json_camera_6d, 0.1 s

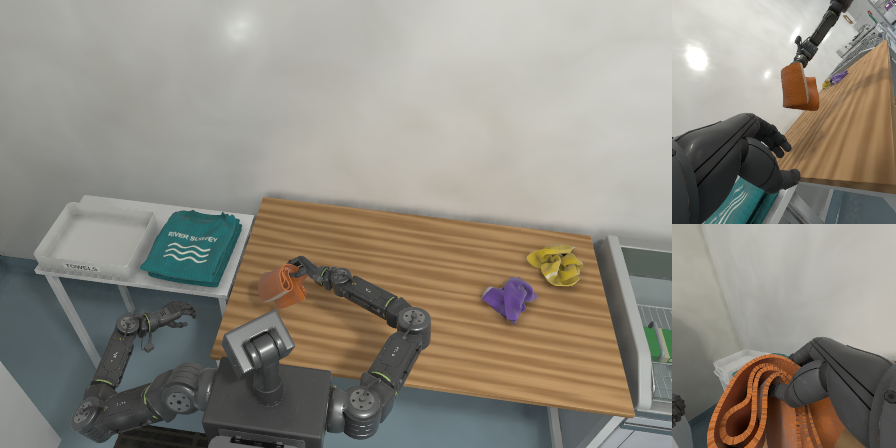R -163 156 1798, -89 36 28, -21 -86 46, 5, tips 17 30 105, 18 49 107, 7 46 107, -10 40 102, -23 40 91. L -476 310 1796, 44 33 83, -69 72 7, 24, tips 12 -21 104, 18 -58 105, 3 -58 105, -11 -58 102, -23 -60 92. Base. Camera 1651, 3 -69 -72
{"right": {"position": [-0.163, 0.156, 1.798], "rotation": [-0.408, -0.350, -0.843, -0.209, -0.863, 0.459], "gripper": 0.005, "thumb": [0.017, 0.030, 0.105], "index": [0.018, 0.049, 0.107], "middle": [0.007, 0.046, 0.107], "ring": [-0.010, 0.040, 0.102], "little": [-0.023, 0.040, 0.091]}, "left": {"position": [-0.476, 0.310, 1.796], "rotation": [0.578, 0.603, -0.550, -0.685, 0.725, 0.074], "gripper": 0.024, "thumb": [0.012, -0.021, 0.104], "index": [0.018, -0.058, 0.105], "middle": [0.003, -0.058, 0.105], "ring": [-0.011, -0.058, 0.102], "little": [-0.023, -0.060, 0.092]}, "base": [0.000, 0.000, 0.000]}

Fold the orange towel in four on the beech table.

{"right": {"position": [-0.166, 0.154, 1.803], "rotation": [-0.410, -0.354, -0.841, -0.210, -0.861, 0.464], "gripper": 0.000, "thumb": [0.017, 0.063, 0.087], "index": [0.016, 0.028, 0.097], "middle": [0.004, 0.034, 0.100], "ring": [-0.010, 0.038, 0.101], "little": [-0.023, 0.039, 0.091]}, "left": {"position": [-0.479, 0.309, 1.802], "rotation": [0.578, 0.599, -0.554, -0.683, 0.727, 0.072], "gripper": 0.024, "thumb": [0.013, -0.021, 0.104], "index": [0.018, -0.058, 0.105], "middle": [0.003, -0.058, 0.105], "ring": [-0.011, -0.058, 0.102], "little": [-0.023, -0.060, 0.092]}, "base": [0.000, 0.000, 0.000]}
